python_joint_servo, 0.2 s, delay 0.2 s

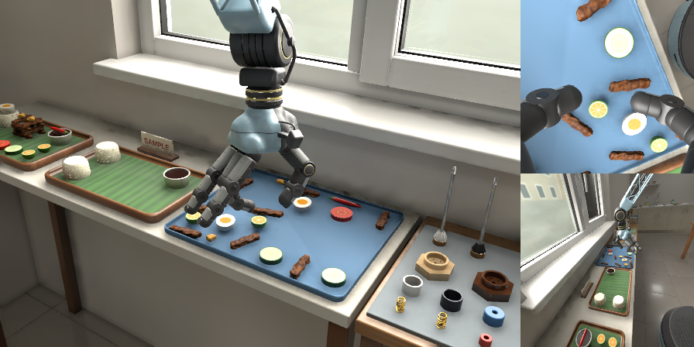R joints 43 52 21 97 -39 43 -141, 639 -355 875, -13 -11 -99, -80 60 3, 47, tips 0 -37 161, 30 124 158, 0 33 160, -30 125 157. Torso joints 585. Camera -68 -688 1336, 80 39 -45, 45 -89 2
arm.servo_j([0.753, 0.910, 0.369, 1.701, -0.685, 0.749, -2.458])
arm.gripper.move(0.047)
arm.move_thumb(0.000, -0.037, 0.161)
arm.move_index(0.030, 0.124, 0.158)
arm.move_middle(0.000, 0.033, 0.160)
arm.move_ring(-0.030, 0.125, 0.157)
torso.move(0.585)

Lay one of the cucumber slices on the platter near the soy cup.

arm.servo_j([0.788, 0.932, 0.344, 1.667, -0.720, 0.764, -2.525])
arm.move_thumb(0.000, -0.036, 0.160)
arm.move_index(0.030, 0.125, 0.157)
arm.move_middle(0.000, 0.032, 0.160)
arm.move_ring(-0.030, 0.124, 0.157)
